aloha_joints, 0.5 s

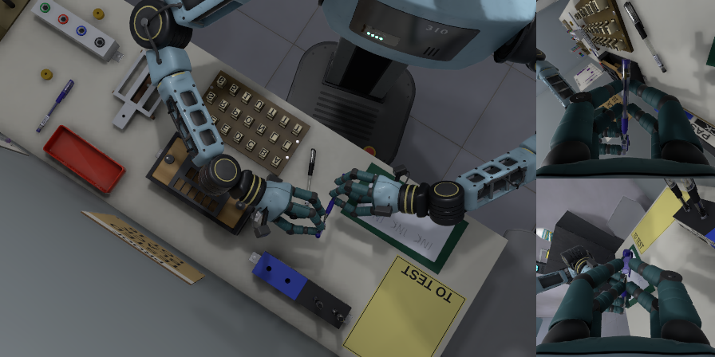R joints 46 52 -62 103 126 -43 75, 466 -34 177, 8 93 -35, 54 -33 -78, 5, tips 18 -9 131, 19 11 132, -19 7 131, -19 -7 130. L joints 10 39 -35 120 79 -51 -82, 389 -3 122, 15 -88 -45, 52 46 -72, 3, tips 19 9 131, 19 -10 131, -19 -10 130, -19 9 130. Torso joints 711. Base. Camera 525 -109 1186, -11 -4 -99, -32 95 -1
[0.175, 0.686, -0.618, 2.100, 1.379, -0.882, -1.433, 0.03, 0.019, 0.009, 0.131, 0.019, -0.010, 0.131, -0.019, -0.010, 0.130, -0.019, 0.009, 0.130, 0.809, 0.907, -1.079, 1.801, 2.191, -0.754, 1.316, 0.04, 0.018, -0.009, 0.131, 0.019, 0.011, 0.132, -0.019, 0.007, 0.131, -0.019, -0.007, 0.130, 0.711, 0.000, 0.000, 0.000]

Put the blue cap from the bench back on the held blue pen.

[0.176, 0.686, -0.618, 2.101, 1.377, -0.883, -1.430, 0.00, 0.020, -0.013, 0.119, 0.018, 0.025, 0.106, -0.020, 0.024, 0.106, -0.020, -0.023, 0.108, 0.775, 0.927, -1.083, 1.834, 2.187, -0.729, 1.302, 0.00, 0.018, -0.004, 0.130, 0.019, 0.005, 0.129, -0.019, 0.003, 0.129, -0.019, -0.003, 0.129, 0.711, 0.000, 0.000, 0.000]
